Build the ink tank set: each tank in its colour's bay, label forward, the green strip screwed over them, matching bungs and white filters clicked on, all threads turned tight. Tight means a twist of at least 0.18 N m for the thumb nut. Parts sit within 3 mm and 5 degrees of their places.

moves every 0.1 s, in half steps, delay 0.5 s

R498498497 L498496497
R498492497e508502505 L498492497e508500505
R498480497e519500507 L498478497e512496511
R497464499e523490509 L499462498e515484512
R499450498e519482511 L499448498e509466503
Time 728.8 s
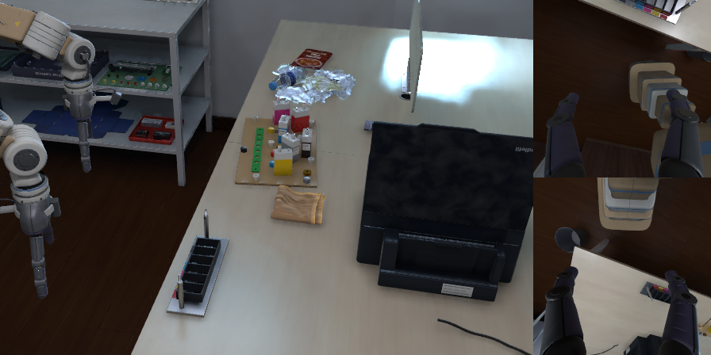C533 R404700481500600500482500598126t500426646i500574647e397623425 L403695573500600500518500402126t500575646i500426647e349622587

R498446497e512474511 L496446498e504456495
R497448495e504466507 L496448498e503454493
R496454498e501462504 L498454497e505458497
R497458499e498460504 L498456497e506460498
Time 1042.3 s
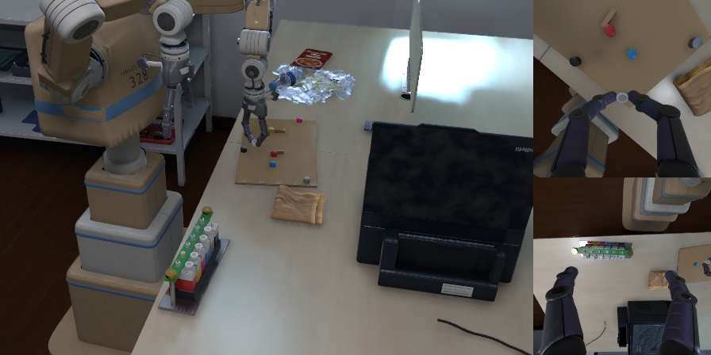C533 R454680585500600500525500597126t500426646i500574647e412606549 L495748677501600500564500423014t500516646i500485647e497655727

L465486449499522498500
L478492474498512501500
hold
L499498503
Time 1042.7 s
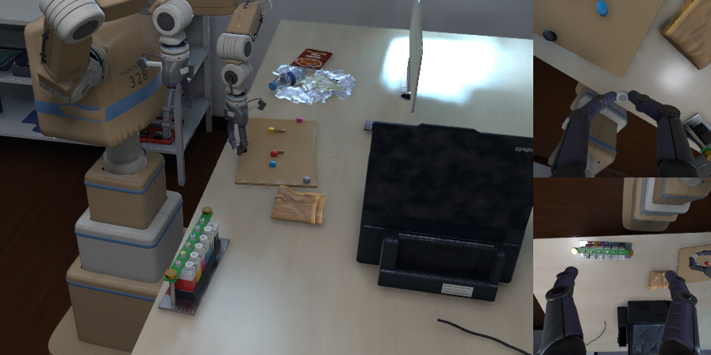C533 R454680585500600500525500597126t500426646i500574647e412606549 L482744659500600500544500410014t500516646i500485647e493650707

hold
hold
hold
L501498504
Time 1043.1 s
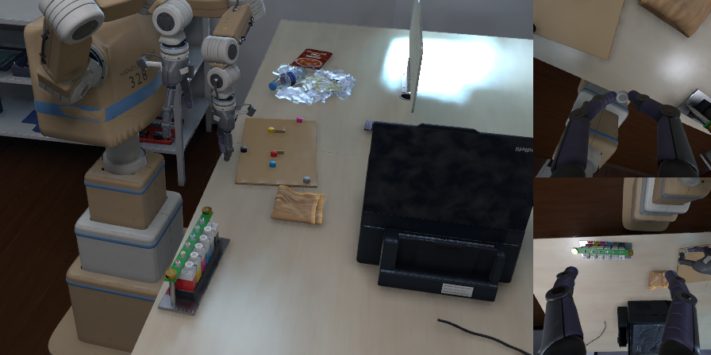C533 R454680585500600500525500597126t500426646i500574647e412606549 L476742649500600500532500405014t500516646i500485647e488649695

L502500506
hold
L499498503
hold
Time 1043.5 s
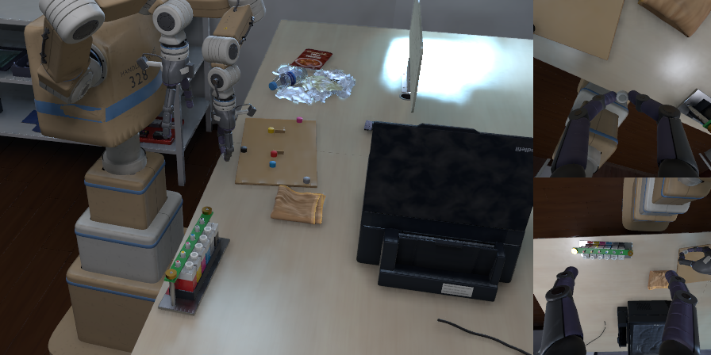C533 R454680585500600500525500597126t500426646i500574647e412606549 L476742649500600500533500405014t500516646i500485647e488649696

hold
B500498500
B502491500
B504480500
B506468501
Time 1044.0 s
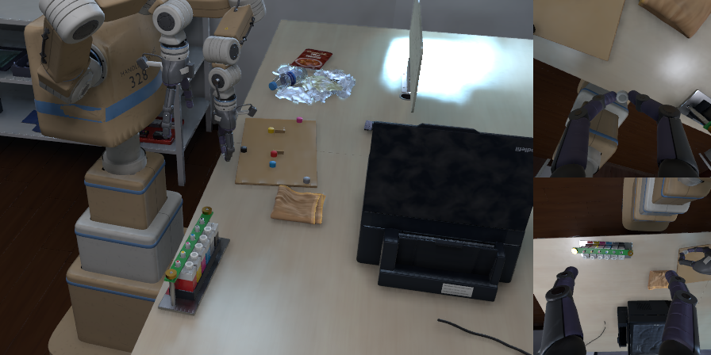C533 R454680585500600500525500597126t500426646i500574647e412606549 L476742649500600500533500405014t500516646i500485647e489649696

B508457501
B510448500
B512440500
B513438501
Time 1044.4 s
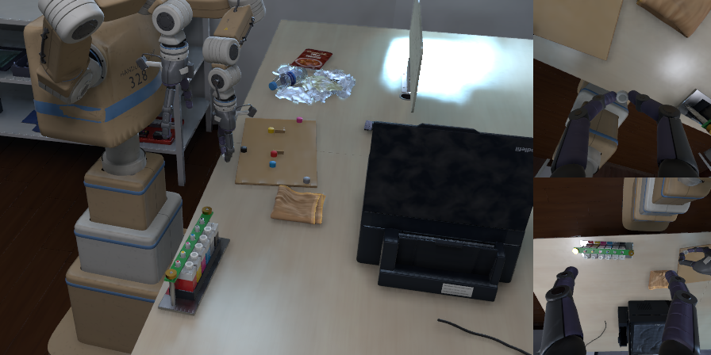C533 R454679584500600500525500597126t500426646i500574647e411606548 L476742648500600500533500405014t500516646i500485647e489649695

B513435501
B512437500
B512439500
B510446500
